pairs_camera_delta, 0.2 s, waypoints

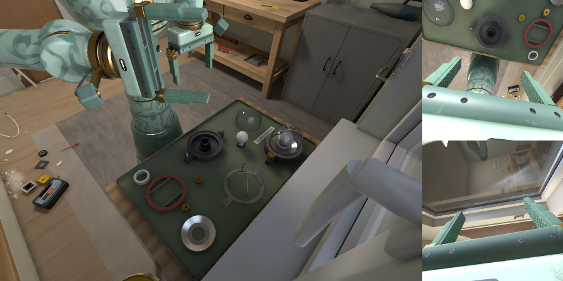R -17 -112 299, 98 13 -15, 2 69 73, 110. L -50 -195 584, 0 66 75, -70 53 -47, 110. Base. Camera 649, 0 -66 -75

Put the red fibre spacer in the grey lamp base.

R: position x=+35 y=-36 z=+21 rotation rx=+3.4 ry=-14.8 rz=-1.6 | L: position x=+0 y=+0 z=+0 | base forward=+0 left=+0 turn_left=+0.0
